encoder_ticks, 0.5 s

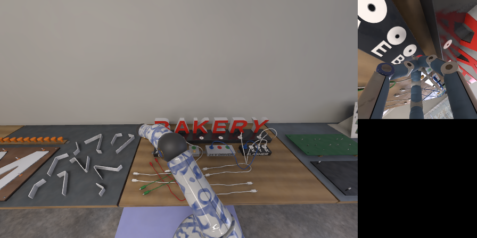R joints -35 52 1 68 -41 70 115, 614 207 83, 31 -53 -79, 38 -69 61, 2, tips 0 -4 143, 11 3 146, -11 4 146. Torso joints 521. Base. Camera 28 149 715, 82 -2 -58, -2 -100 0
1650,2636,2060,2827,1578,2842,3354,2,0,-4,143,11,3,146,-11,4,146,521,0,0,2048

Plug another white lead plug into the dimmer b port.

1670,2642,2083,2828,1567,2841,3355,13,0,6,137,-18,-7,125,18,-6,126,521,0,0,2048
